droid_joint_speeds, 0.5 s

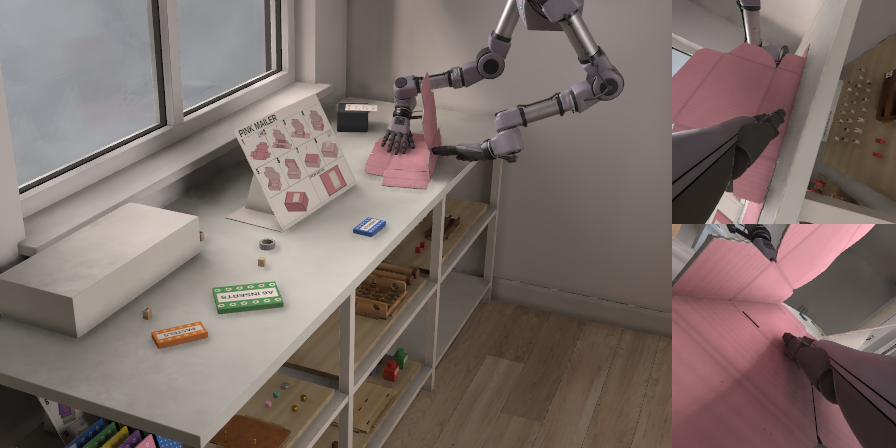R joints 11 1 66 56 -76 -104, 433 -120 742, 13 26 -96, 2 96 26, 29, tips 56 104 74, 30 144 96, 5 153 102, -20 143 99, -45 123 84. L joints -42 -6 112 58 -27 -108, 257 154 783, 54 11 -83, -59 75 -29, 29, tips 56 -103 74, 30 -144 97, 5 -152 104, -20 -146 97, -44 -122 86. Torso joints 640. Base. Camera 412 2835 1793, 7 -91 -41, -100 -8 1

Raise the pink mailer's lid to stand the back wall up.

[0.00, 0.00, 0.00, 0.00, 0.00, 0.00, 0.85, 0.000, 0.000, 0.000, 0.000, -0.001, 0.002, 0.000, -0.001, 0.002, 0.000, 0.003, -0.001, 0.000, 0.000, 0.000, 0.31, -0.01, -0.13, -0.62, -0.36, 0.41, 0.69, 0.000, 0.000, 0.000, 0.000, 0.000, 0.000, 0.000, 0.003, 0.003, -0.001, 0.002, 0.005, 0.000, 0.000, 0.000, 0.000, 0.000, 0.000, 0.000]
